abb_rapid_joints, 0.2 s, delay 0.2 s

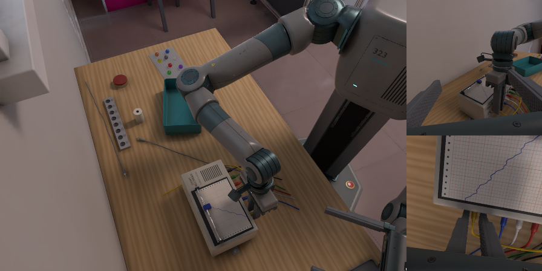R joints 67 37 -77 111 -109 88 102, 565 -138 59, 7 11 -99, -51 -85 -13, 19. L joints 34 1 6 108 79 -97 144, 616 32 287, 17 -97 -16, -98 -18 6, 128. Torso joints 693. Base. Camera 892 -102 948, -44 -32 -84, -57 82 -1
T_ROB_R: MoveAbsJ [67.3,37.5,-77.0,111.3,-108.9,87.7,102.1], vmax, fine, tool0;
T_ROB_R: g_MoveTo 18.5;
T_ROB_L: MoveAbsJ [33.7,0.8,6.1,107.9,79.0,-96.6,144.3], vmax, fine, tool0;
T_ROB_L: g_MoveTo 128.0;
Set_torso [692.9];
Set_base [0.0,0.0,0.0];

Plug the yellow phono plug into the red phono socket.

T_ROB_R: MoveAbsJ [69.3,38.1,-75.6,113.1,-106.3,89.7,103.0], vmax, fine, tool0;
Set_base [0.2,0.1,0.0];
